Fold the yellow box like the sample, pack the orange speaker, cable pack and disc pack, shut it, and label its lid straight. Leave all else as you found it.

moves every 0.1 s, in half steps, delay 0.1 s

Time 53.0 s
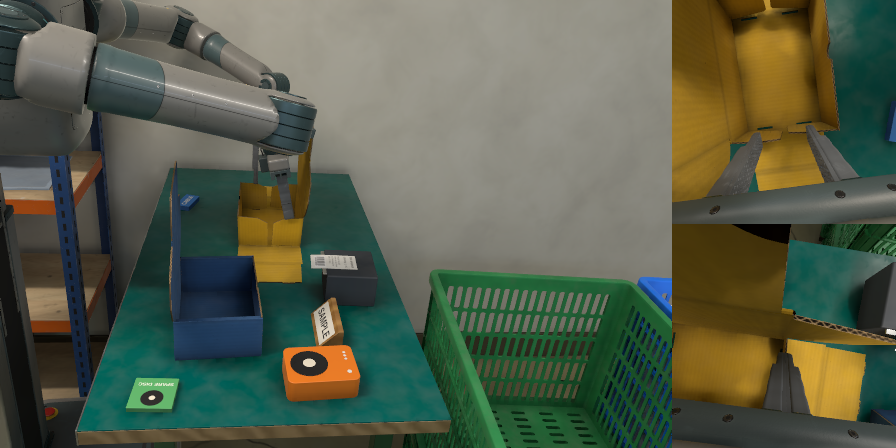C525 R483653578522598502513500401000e482569494 L465653633502599487401500487066e392559677

L504518462
L504518468
hold
hold
hold
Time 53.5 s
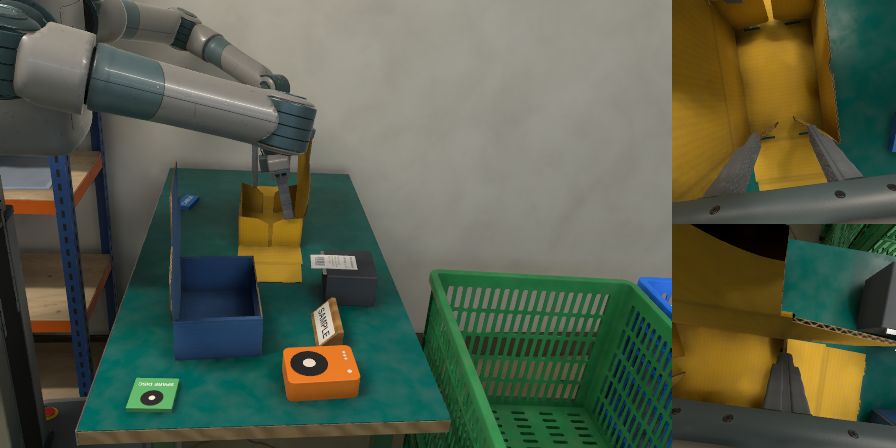C525 R483653578522598503513500401000e482569494 L466653627502599487401501487071e394560676

hold
hold
R502480491
R497460480500500500500
R489456445500500506500
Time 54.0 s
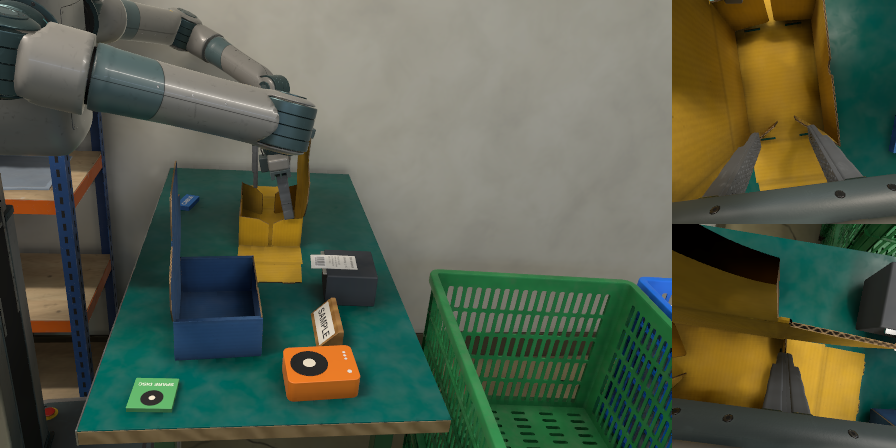C525 R483652578522598502513500401000e482569494 L466654627503599487401501487071e395560676

R482472408499500511500
R480492377498500515500
R478504365498500517500
R478510363497502519500
R477514361497502519500
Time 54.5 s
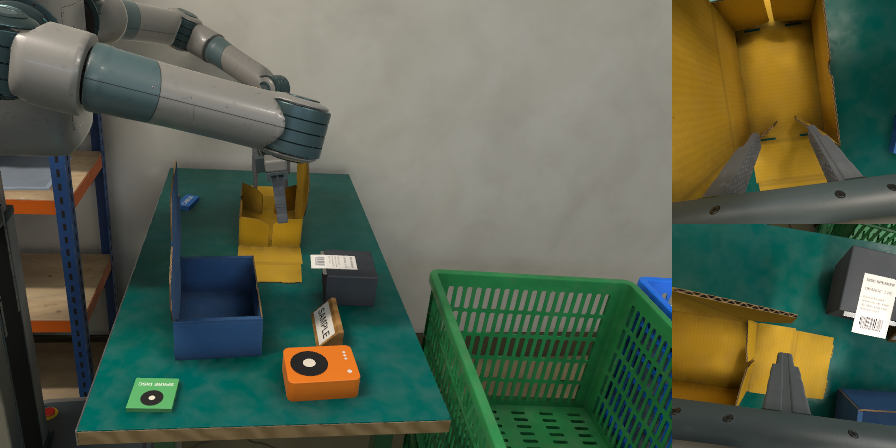C525 R480648558514599502513500401000e487566478 L466654627503599487401501487071e394560676

R478520363497502519500
R479530367497500519500 L495512497
R482554387496500518500
R486576415
R490584447498500507500
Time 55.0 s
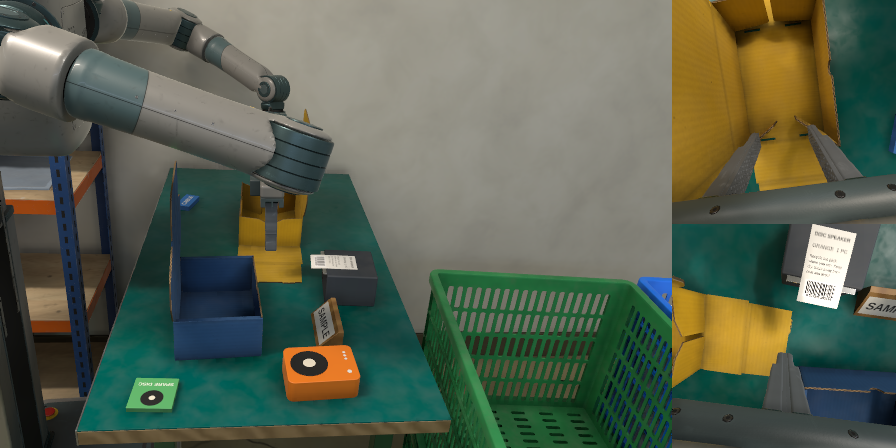C525 R476654533502600501512500401000e488569452 L466654627503599487401501487071e394560676

R495574472
R497548488
R499526496
hold
hold
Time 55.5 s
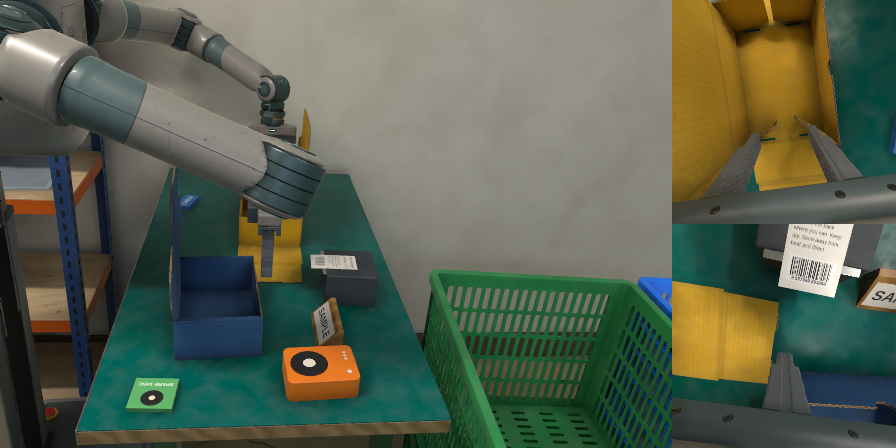C525 R475666528500600500512500401000e486576447 L466654627503599486401501487071e394560676

hold
hold
R502518499
R504534499
R502544499
R502536501
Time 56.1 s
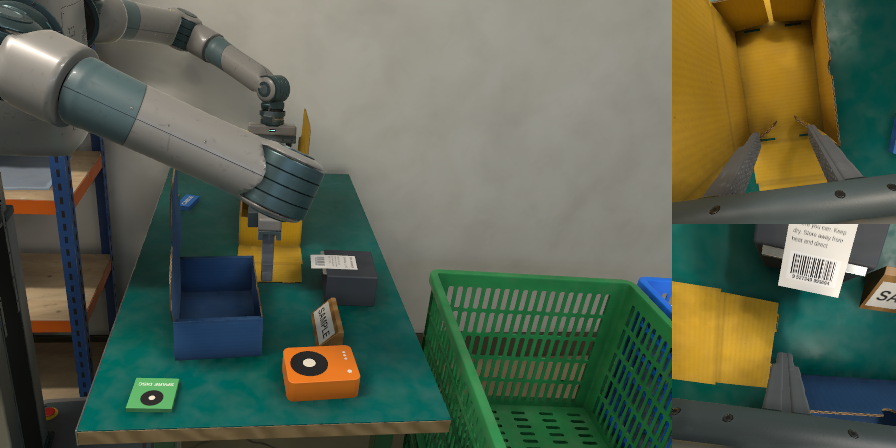C525 R475669528500600500512500401000e485578448 L466654627503599486401501487071e394560676

R498524509
R499512513
R498504515
R498500515
R499498511
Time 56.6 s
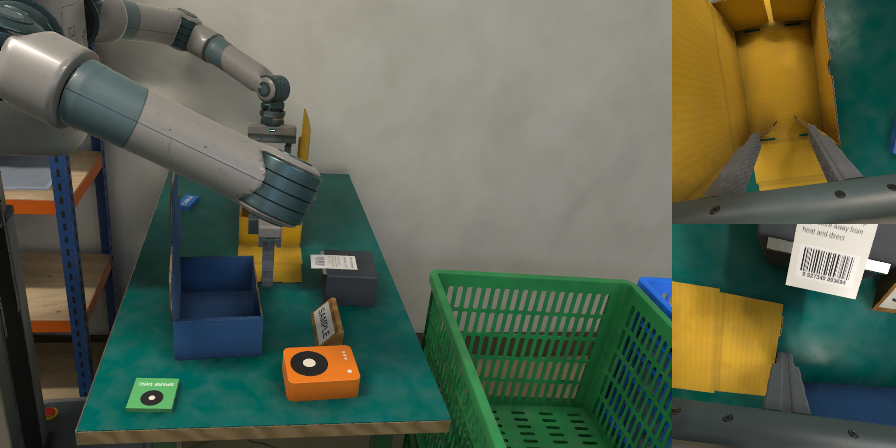C525 R475673531500600500512500401000e484581450 L466654627502599486401501487071e394560676

R499494504
R499486504
R498474507
R499456511
R496442518
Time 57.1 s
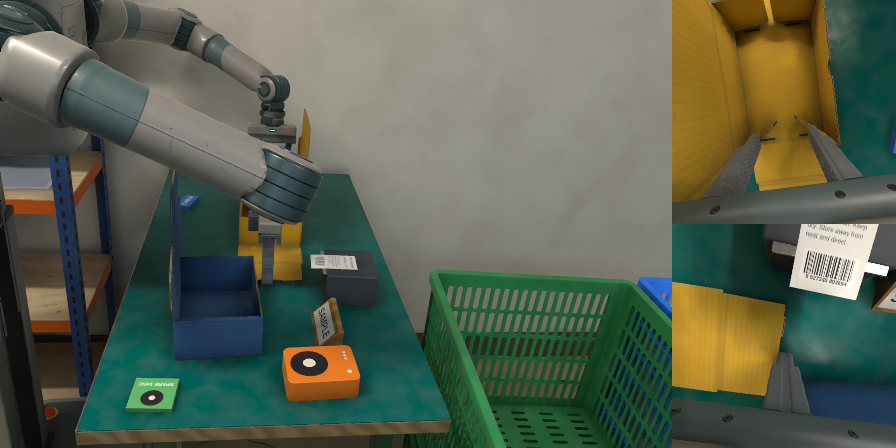C525 R475671531500600499512499401000e485580451 L466654627502599486401501487071e394560676

R496430530
R495428543
R492434556
R492444562
R490470565
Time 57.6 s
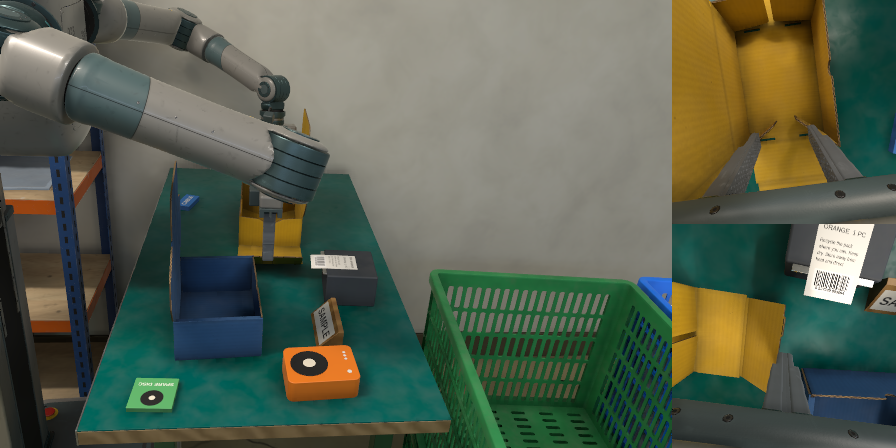C525 R474658537500600499512499401000e487574455 L466654627502599487401501487071e394560676

R491496560504500499500
R493516552517500502500
R494526541530500502500
R496532530539500506500
R497522521543500505500
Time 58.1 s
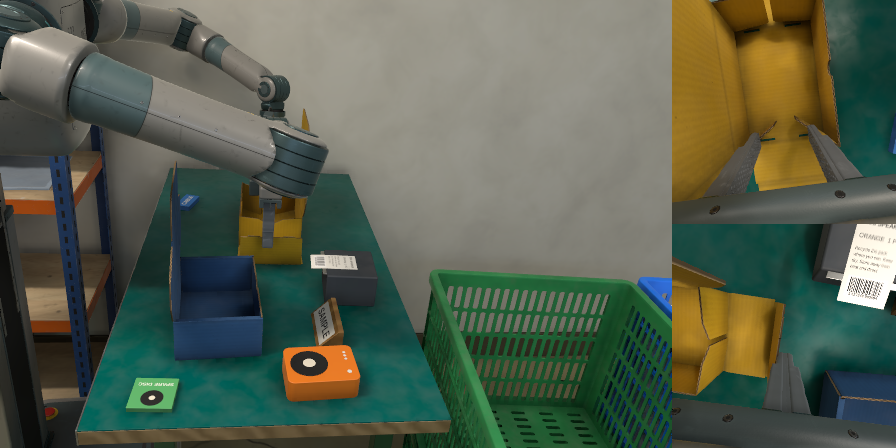C525 R473658548499600507512507401000e487574461 L466654627502599486401501487071e395560676

R496538516532500504500
R497560511
R496572509
R498568509
R498548507
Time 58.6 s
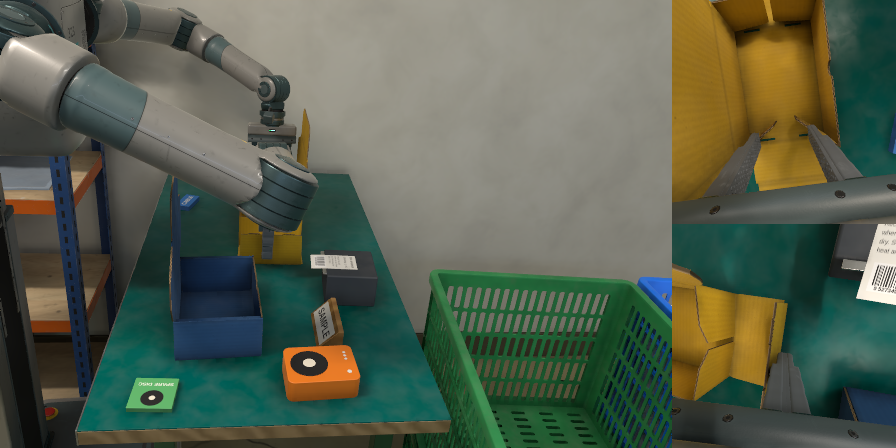C525 R473667550497597523511524404000e484584452 L466654627502599486401501487071e394560676

hold
hold
R499504502
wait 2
R498500509
R497500513
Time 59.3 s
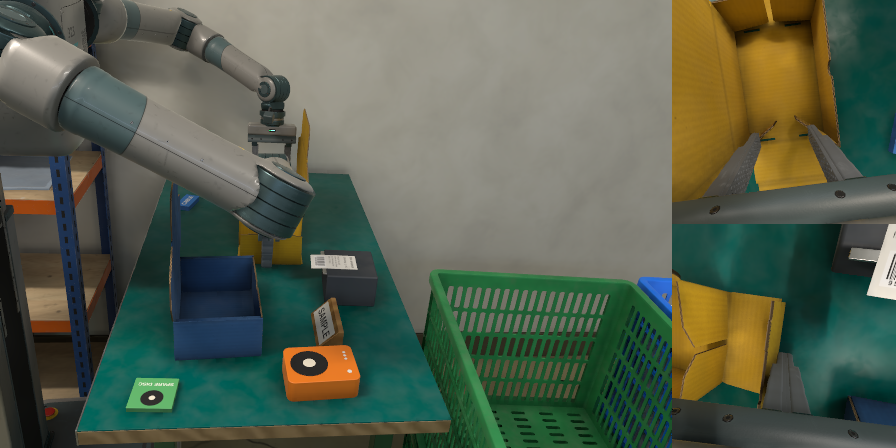C525 R473672551497597524511524404000e482587452 L466654627502599486401501487071e394560676

hold
R497496513
R497486513504500501500
R498472515506500500500
R497454521513500501500
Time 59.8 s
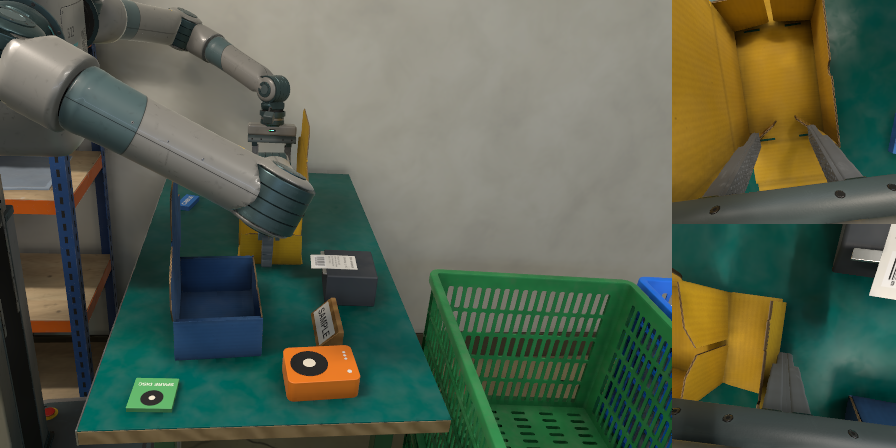C525 R472672551497597523511523403000e482587454 L466654627502599487401501487071e394560676

R497442528517500502500
R495438536521500503500
R494442541526500503500
R494454539530500502500
R495466536534500503513
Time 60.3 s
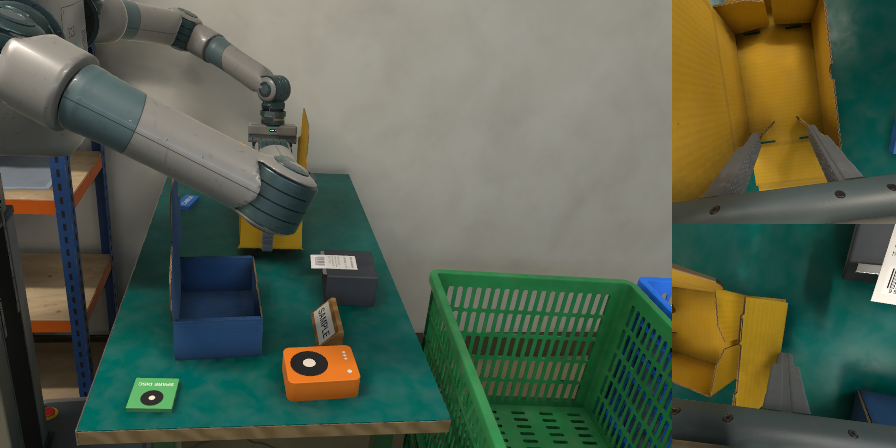C525 R472662555496595532511533406000e483584450 L467654627502599486401500487071e395560675

R493474537538500504500
R493478543538500504537
R490480556530500504500
R490482571519500503518
R488486578
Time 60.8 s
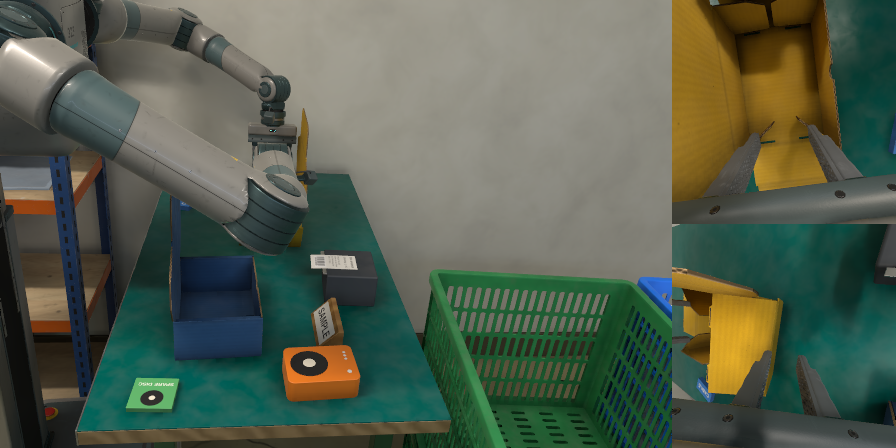C525 R471655563494584554510554417038e480589443 L466654627502599486401500487071e395560676

R488490580502500499505
R489494573500500500500
R490496565499500498500
R490502548494500493500
R491506529486500485500
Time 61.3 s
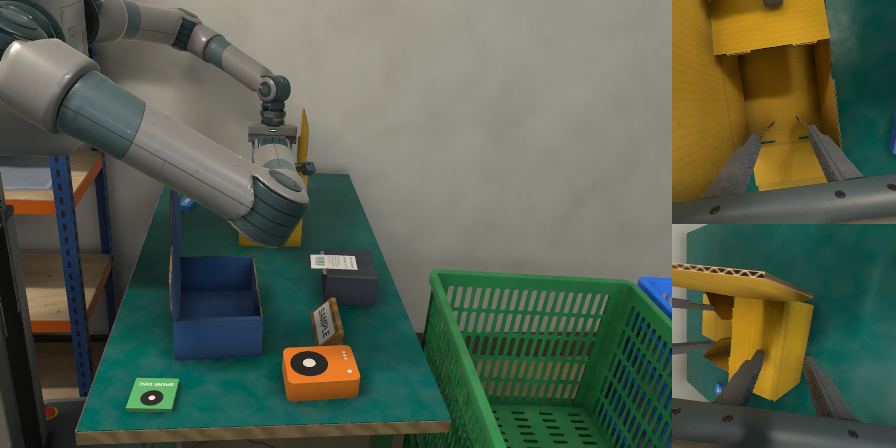C525 R469654578493582557509557419060e480591455 L466654627502599486401500487071e395560676

R491506515480500478500
R491506506477502475500
R494506502477502477500
R496506499476504481500
R498508499476504486500
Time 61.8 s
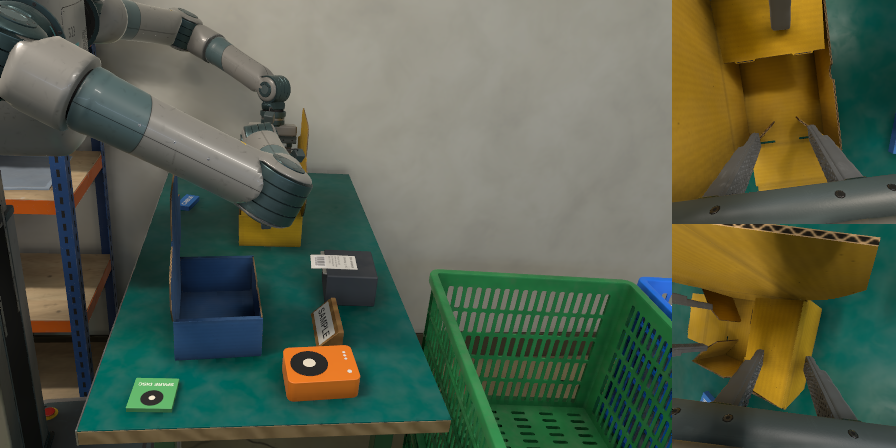C525 R468655582504588547515546412061e481588467 L466654627502599486401500487071e395560676

R498510499474504486500
R498512499470504481500
R499516496467506476497
R498518494467508476500
R498518494472508479493
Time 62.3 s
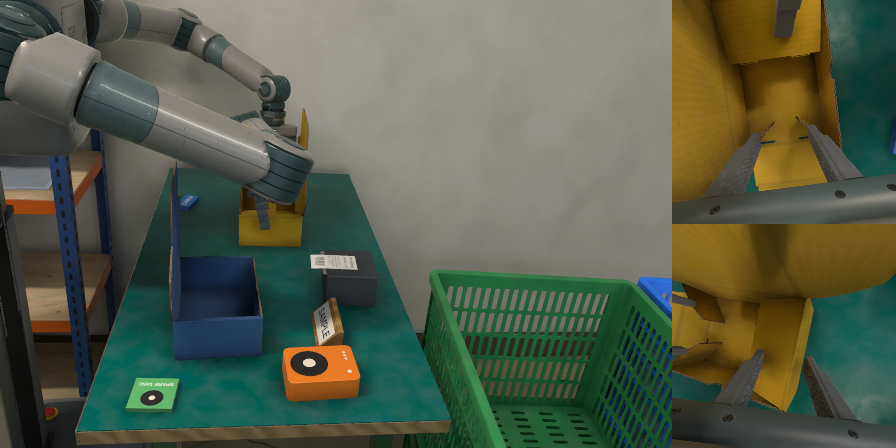C525 R468657582516594530517527405060e481584481 L466654627502599486401500487071e395560676

R500516492474508482500
R499518490477508483496
R500522485478508479500
R501530479481508474490
R500532477486506473500
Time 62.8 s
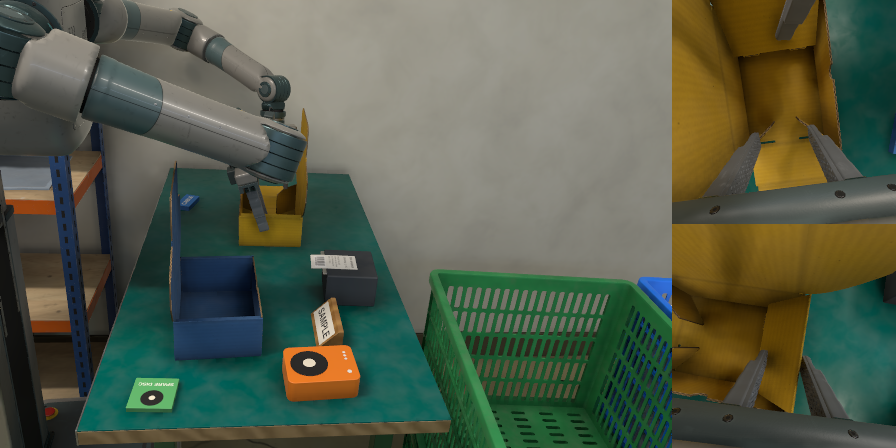C525 R467660581530595511514507401049e477582495 L466654627502599486401500487071e395560675

R498530476495502474485
R498522478499500482500
R500516477499500490474
R501510481
R501504487
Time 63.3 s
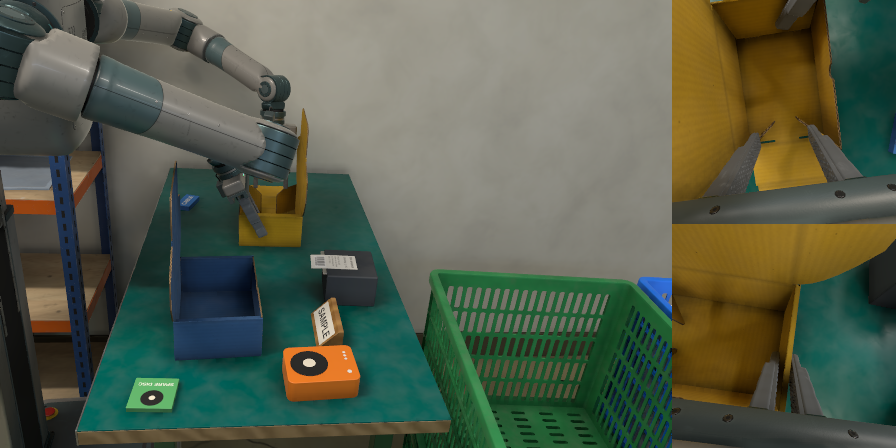C525 R467665578545589507512501401010e474584499 L466654627502599486401500487071e395560675

hold
hold
hold
hold
hold
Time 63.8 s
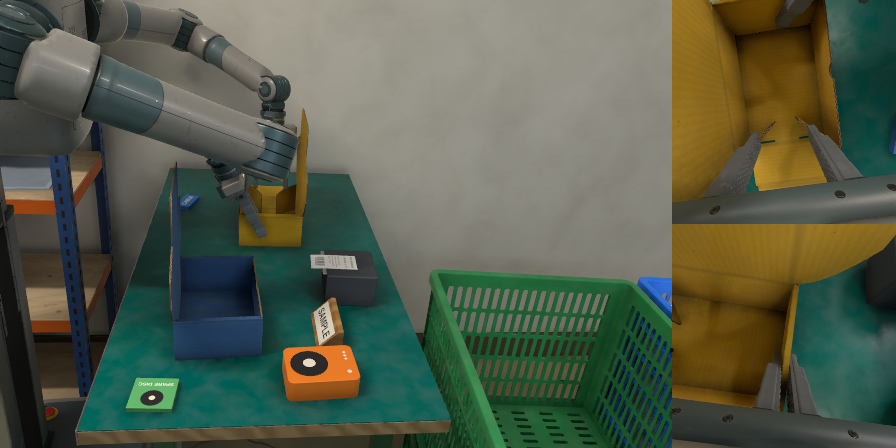C525 R467665577545589506512500401009e474584500 L466654627502599486401500487071e395560676

hold
hold
hold
hold
hold
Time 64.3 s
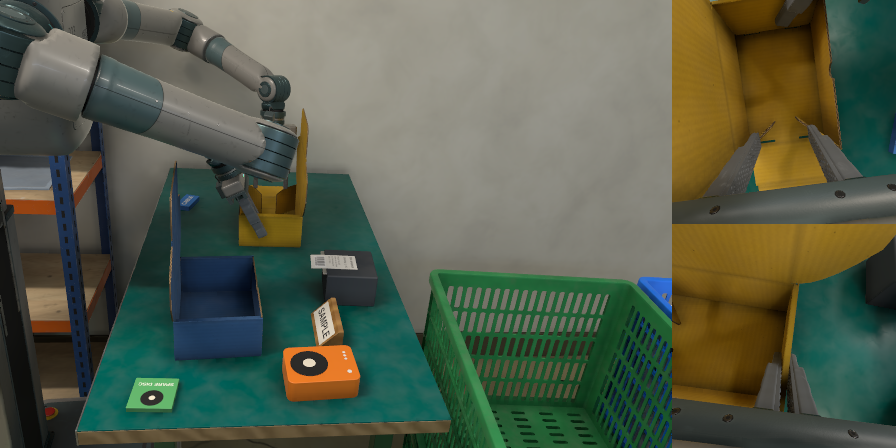C525 R467665577546589505512500401009e474584500 L466654627502599486401500487071e395560675

hold
L497474497
L497440490501496502500
L504430468499484502500e507472502
L511442441495468503489
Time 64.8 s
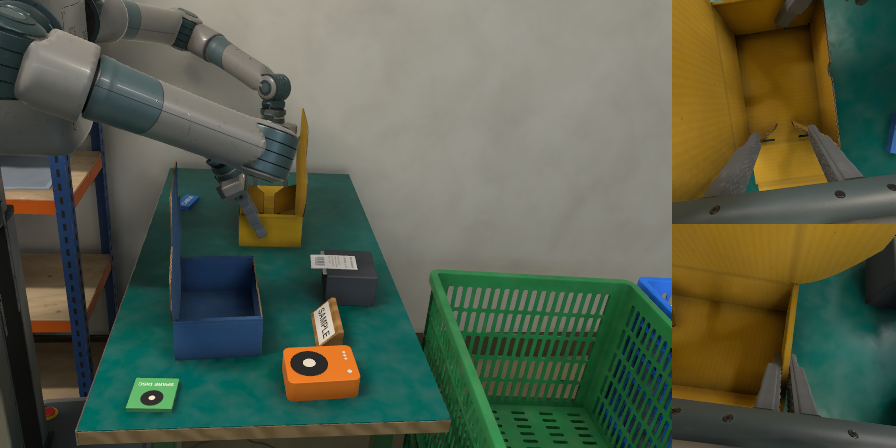C525 R467665577545589506512500401009e474584499 L466651627502599486401500487071e395559676

L514468422493456506500
L520484412491452506482
L521492407491450506500
L521494407491450506489
L521494407491450505500
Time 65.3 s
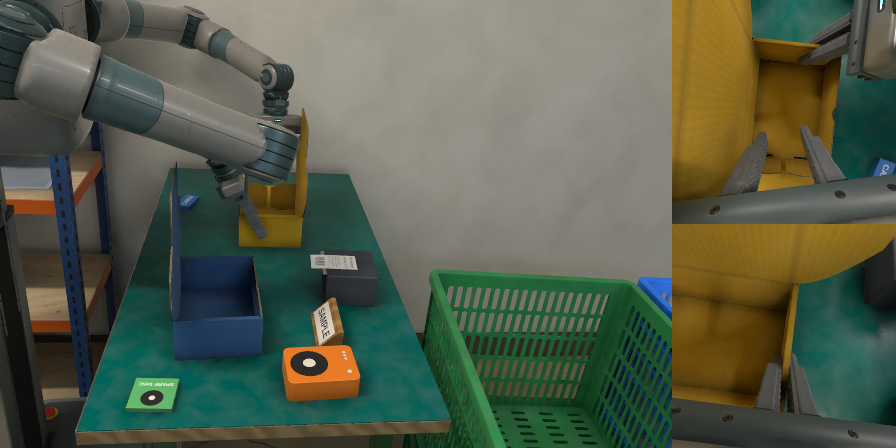C525 R468665576545589506512500401009e474584499 L469644613503598482408496461049e401558673

L523492407491450505489
L523494407491450505500e552514472
L522494405491448506490
L523494407491448506500
R499504496 L521498409491450506491
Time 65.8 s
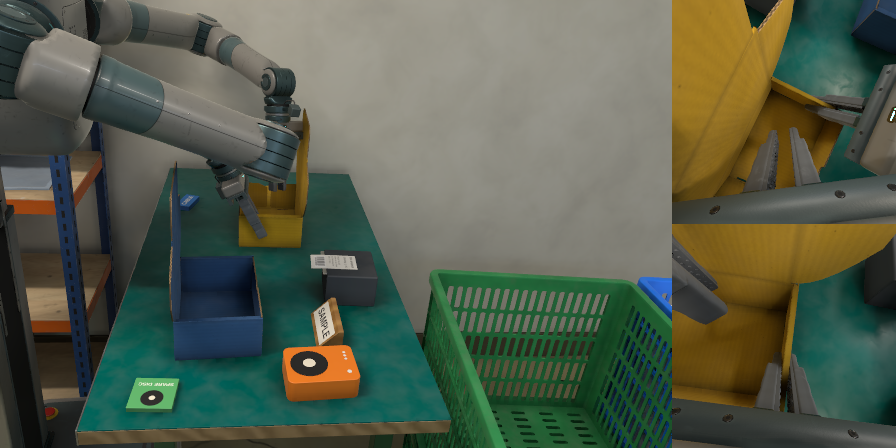C525 R468665576545589506512500401009e474584499 L474643595506597478427489432017e411561668

R499512496 L518516421491456505500
R499518496 L514536436493466504494
R499522498 L510550458496478501500
R499524502 L505552478
L502538491
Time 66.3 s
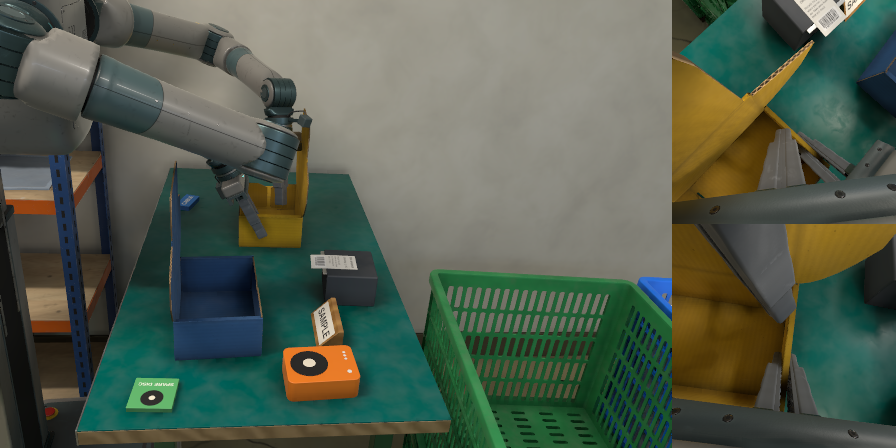C525 R468665576546589506512500401009e474584499 L477647580509597476449483415000e419567662

hold
L500508500
hold
hold
R498524501 L501510502
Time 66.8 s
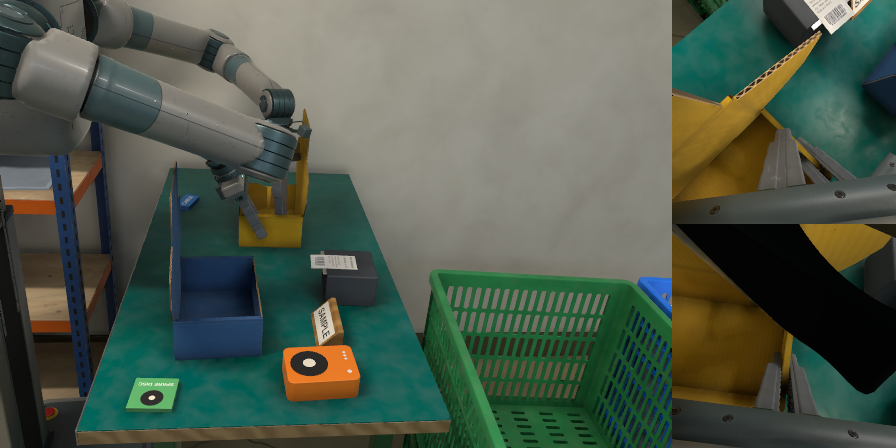C525 R468666576546589505512500401009e474584500 L478651579510596475451483415000e420570661

R498526501 L499518504
R498530501 L499528504
R498532501 L500536506
R498532501 L498542509
R498532501 L498548509
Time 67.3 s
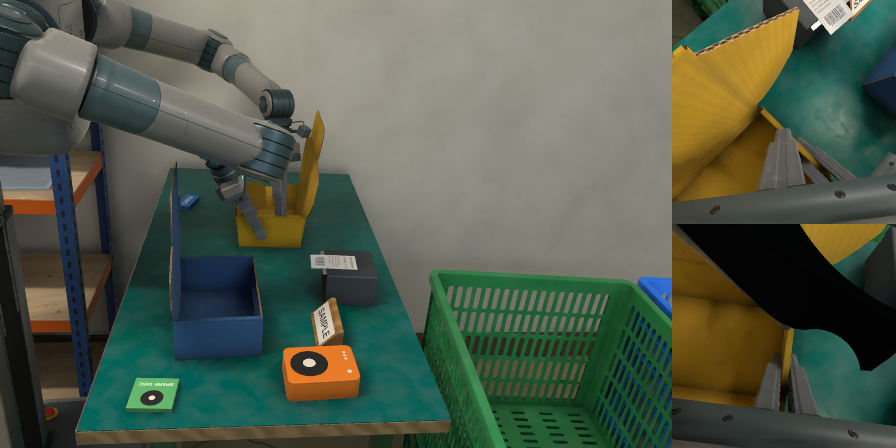C525 R468666576547588505512500401009e473585500 L478652579510596474451483415000e419570661

L499550511
R499528502 L499552511
hold
L498548509
R500522500 L498536507
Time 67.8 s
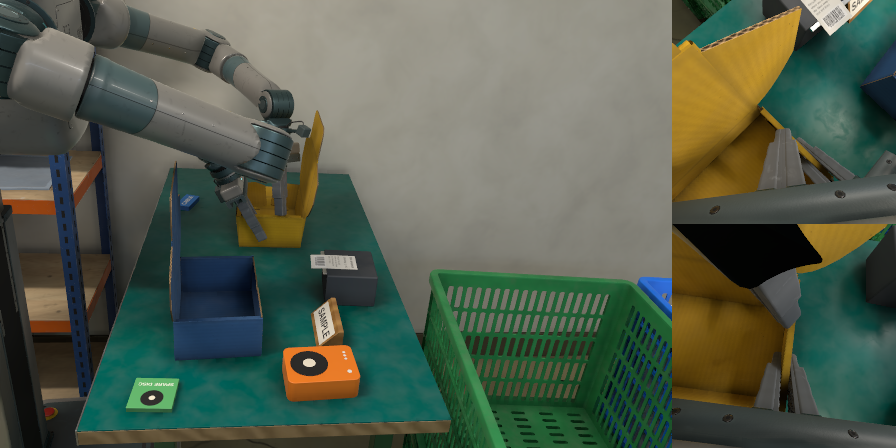C525 R467667576547588505512500401009e473585500 L478652579511596473450481415000e418571661

R499520498 L499522504e512500493
R501516498 L499512502
R501514496 L499504502
L499502502
hold
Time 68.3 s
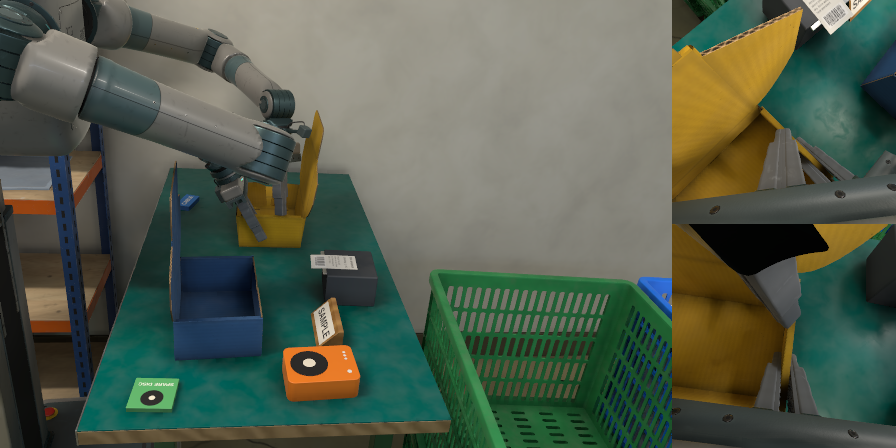C525 R467667576547588505512500401009e473585500 L478652579510596474451482415000e419570661

hold
hold
R499514498 L499514502
R501516502 L499524502
R499516504 L499534504
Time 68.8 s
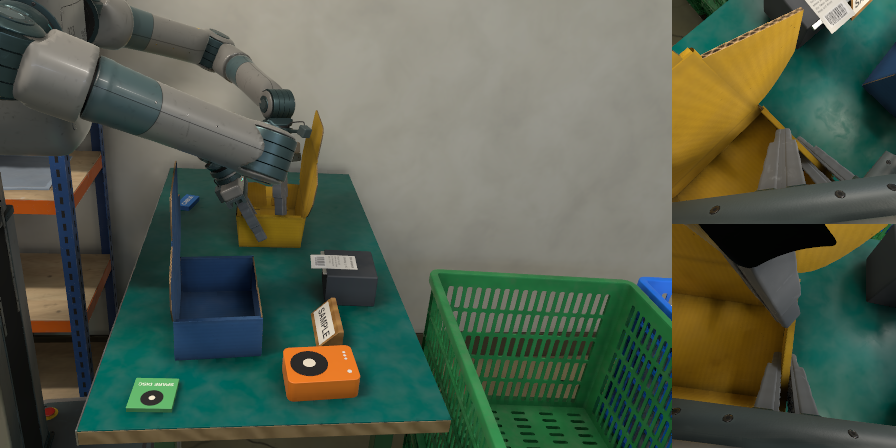C525 R467667576547588505512500401009e473585500 L478652579510596475451483415000e419570661

L498542507
L498550507
L498556507
R500514506 L498558507
L498560509505500503500
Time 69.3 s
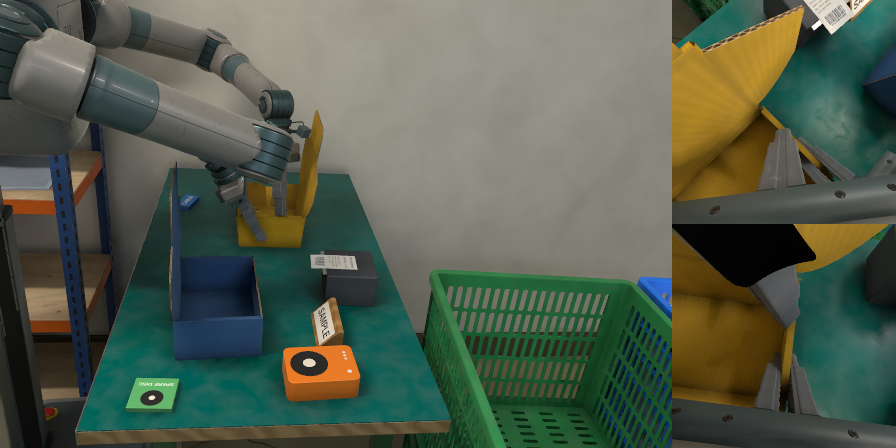C525 R467668576547588505512500401009e473585500 L478652579511596473451482415000e418570661

hold
hold
hold
hold
hold
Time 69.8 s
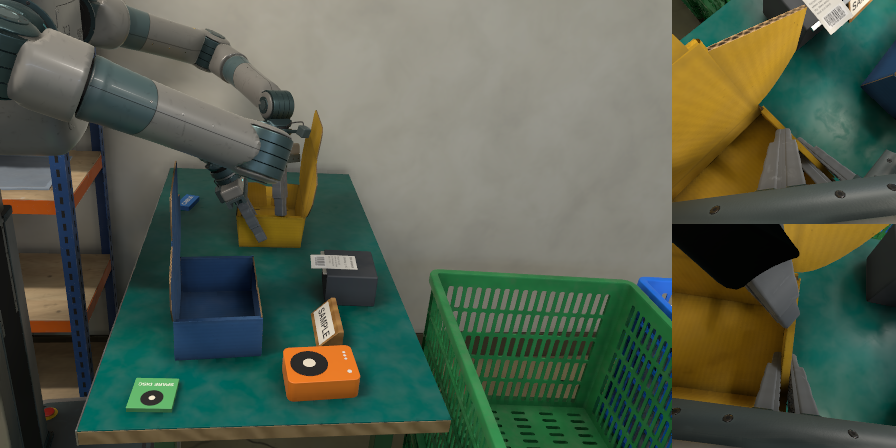C525 R467668576547588505512500401009e473585500 L478652579511595472451481415000e418571662

hold
hold
R499512504 L499542504
R501510502 L499526502
R500508500 L498514501
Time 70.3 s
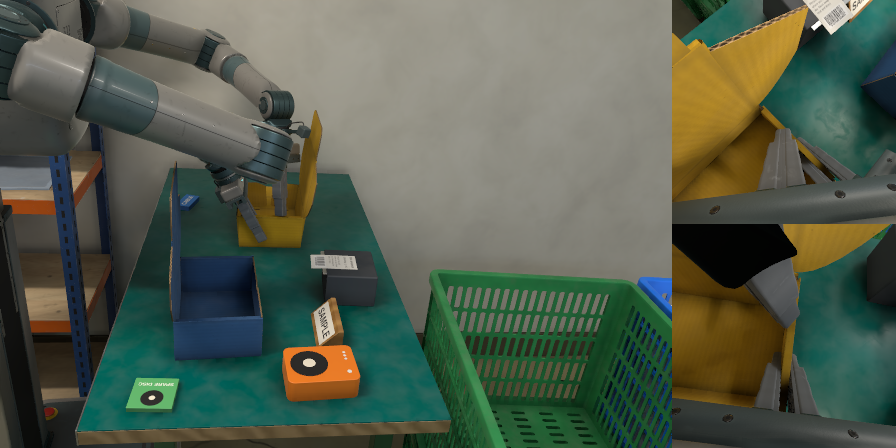C525 R467668576546588505512499401009e473586500 L478652579511595472451481415000e418571662

R501506498 L499504498
L499500498
hold
hold
hold
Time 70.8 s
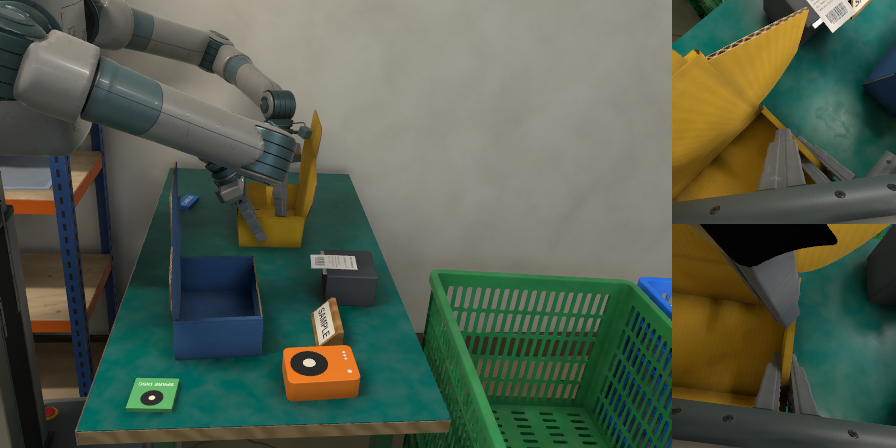C525 R467668576546588505512500401009e473585500 L478652579509596474451482415000e419570661

R501504498 L501464502
R501502496 L501432510502498499500
L499420535505488503500e489448522
R502502493 L497436567508476506500
R513502478 L497462596511466511500
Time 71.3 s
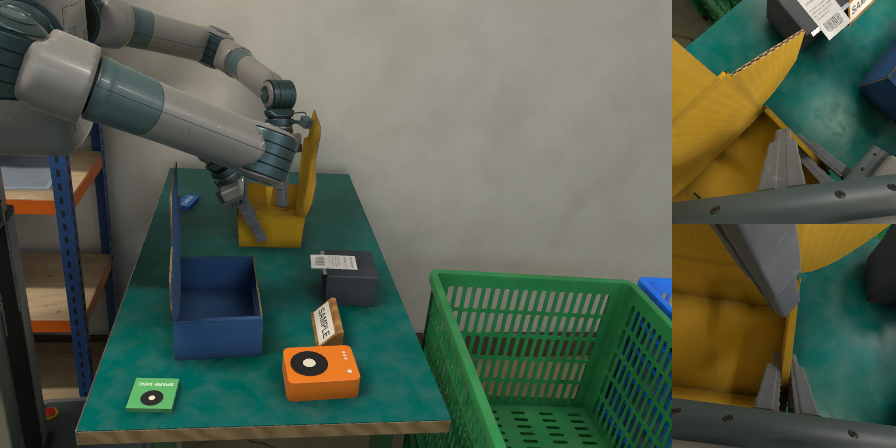C525 R468668576546588506512500401009e473585500 L478645581510597476452483414000e419566662

R527502460 L497482615514460513500
R540502442 L498494623516456512500
R548502431 L499498627516456512500
R551502426 L499498627516456512500
R550502425 L497500629516456512500e470480518
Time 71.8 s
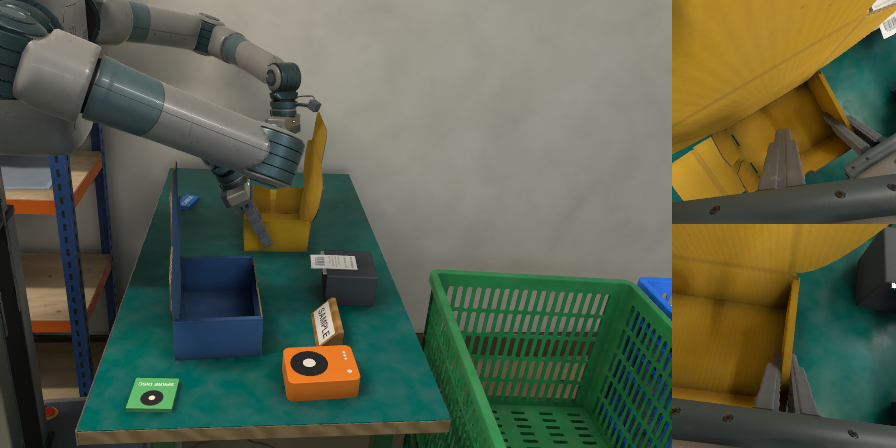C525 R473668570546589506513501401009e477584492 L478640603507599487478489403000e411560668

R551502426 L495504628516454512500
R549502427 L493512628516456512500
R546502432 L490526627513466509500
R538502442e513496441 L490542625510480506500
R527502460 L487558621
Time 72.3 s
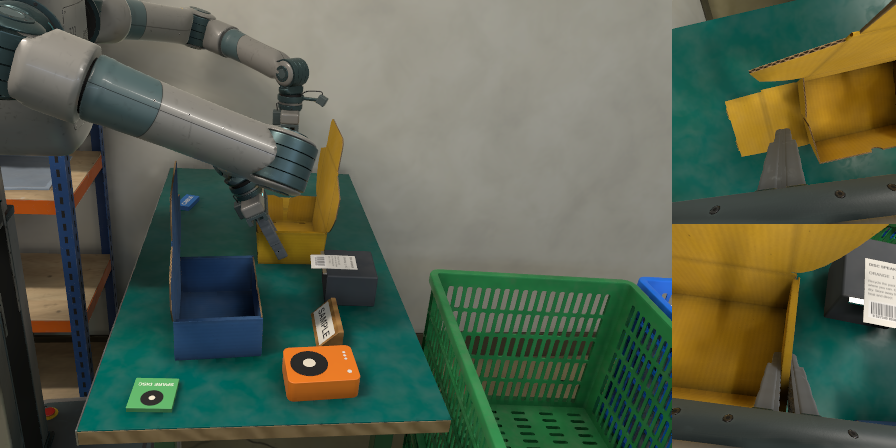C525 R483668555546589506513501401009e483580477 L478642629501600498508497400000e405557672

L483572616502496501500
L486586601
L487596582e491528498
L492590554e502530493
L495576528
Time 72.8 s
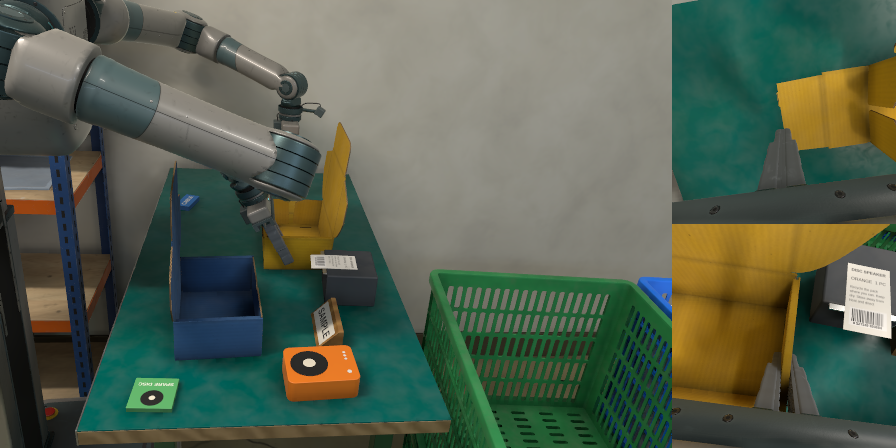C525 R486668551546589506513500401009e484580472 L475656651499600499513499401000e398561674

L497548511
hold
hold
L498500499502500499500
hold
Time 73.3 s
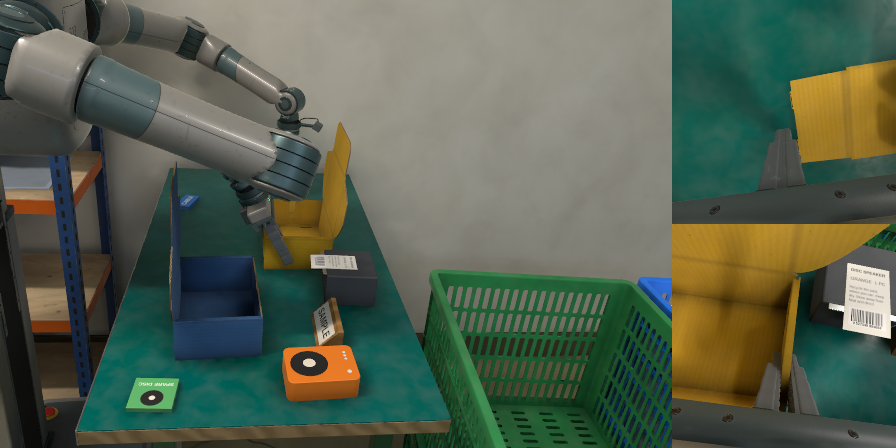C525 R486668551546589506512500401009e484580472 L475667655500600499513500401000e399565673

hold
L499498496
L498508494
L497526490
L497538490499498498500
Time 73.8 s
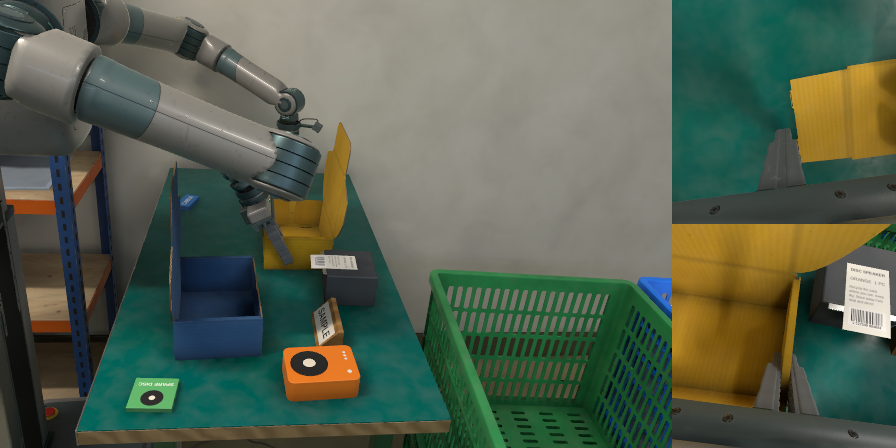C525 R486668551546589506512500401009e484580472 L475667655500600500513500401000e399565673

L498540492
L499528490
L500516485
L501504481
L503500479
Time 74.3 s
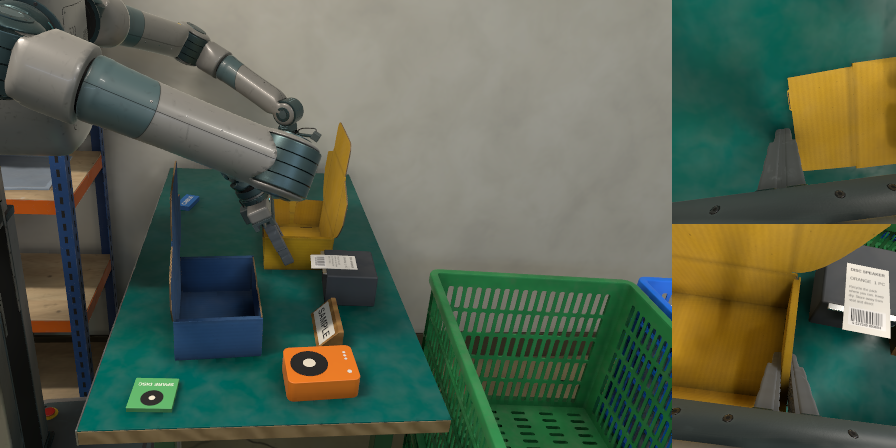C525 R486668551546589506512500401009e484580472 L475674654500600500513500401000e400568672

L503500481500500500500
hold
L501492487
L501482487
L500466485
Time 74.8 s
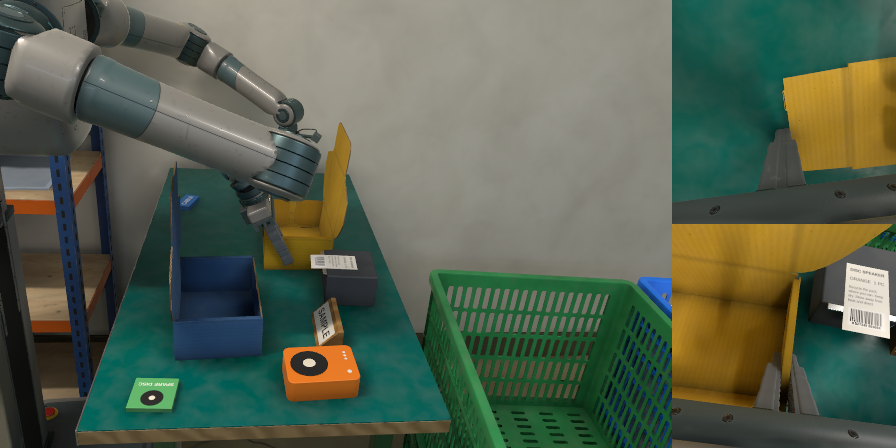C525 R486668550546589505512500401009e484580472 L475673652500600501513501401000e401569671

L502446483
L503434472
L504428460e505470505
L506430447
L508436436
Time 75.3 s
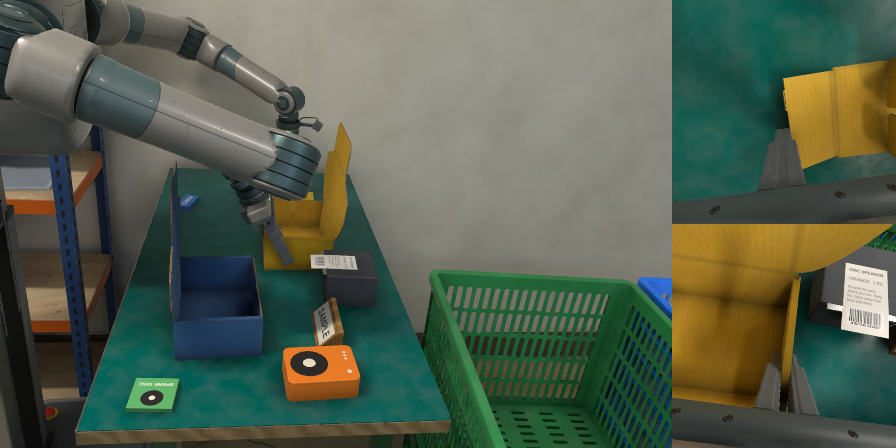C525 R486668550546589505512500401009e484580472 L475663649500600501514501401000e400565673

L508458430
L508484430
L508508438489502499500
L504516453479500497500
L504516468466500497500
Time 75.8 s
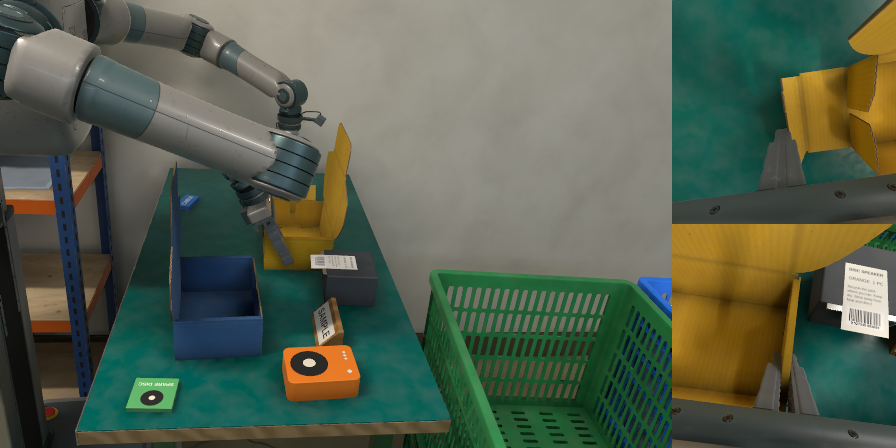C525 R486668550546589505512500401009e484580472 L477657637500600499513499401000e403563672

L502516475459500494500
L503528479463500493500
L502550483
L502568485
L501572487
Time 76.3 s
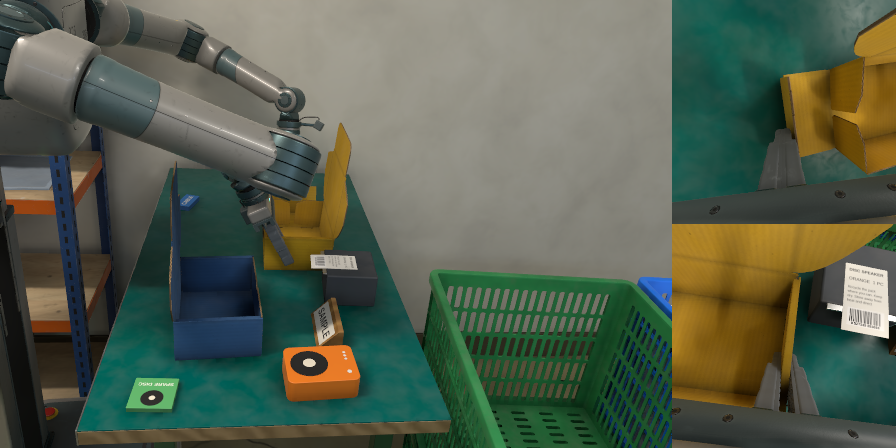C525 R486668550545589505512500401009e484580472 L477664633503597477513477404000e399567672

L501558489e519528485
L500536492e514514490
hold
hold
hold
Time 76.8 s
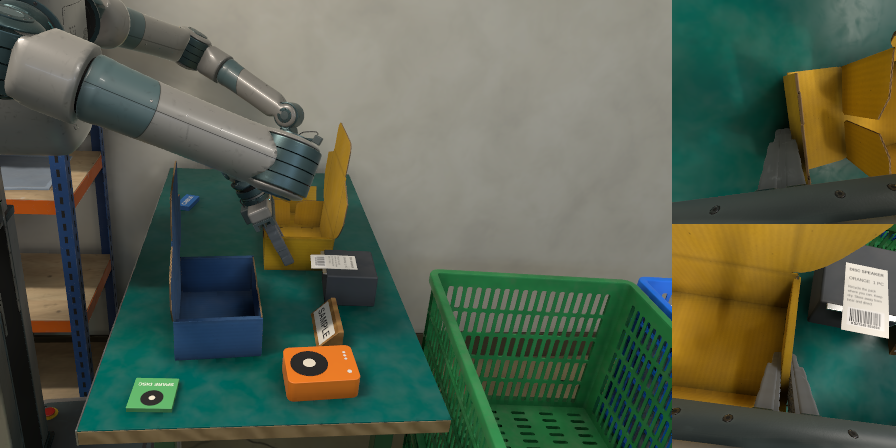C525 R486668550545589505512500401009e484580472 L478673632503597476513476404000e401571670

hold
L499500490
L500498484
hold
L500494484
L500484484496500501500
L501470481494500500500
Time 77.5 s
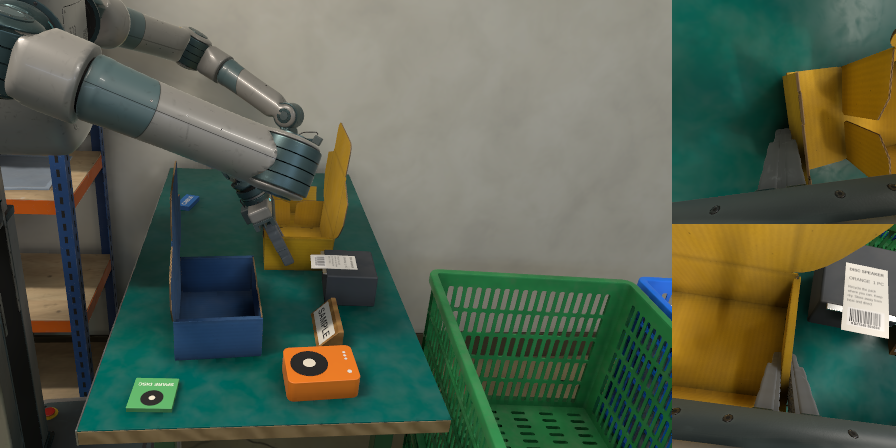C525 R486668550545589505512500401009e484580472 L478673632504597477513477404000e401571670

L502454475489500499500
L502442468485502498500
L503440458479502497500
L506442451474502497500
L504456451470500496500
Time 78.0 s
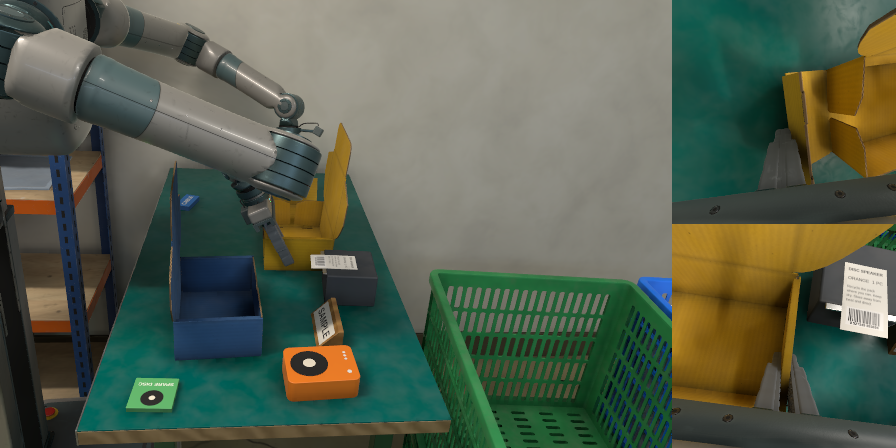C525 R486668550545589505512499401009e484580471 L478665630504596471513471405000e399568672

L505468455465500495513
L505478455461500494500
L506484447461500494527
L508486436470500496500
L509486423483500498518e516512491
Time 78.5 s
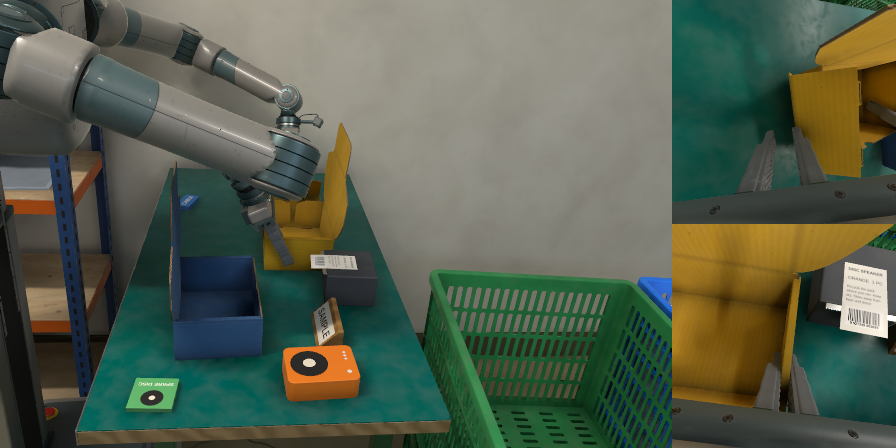C525 R486668550545589505512500401009e484580471 L479656622507586450511450414037e396569673

L511490418
L511492418498500501505
L509494425
L506498422499502498500
L502504439509500494500
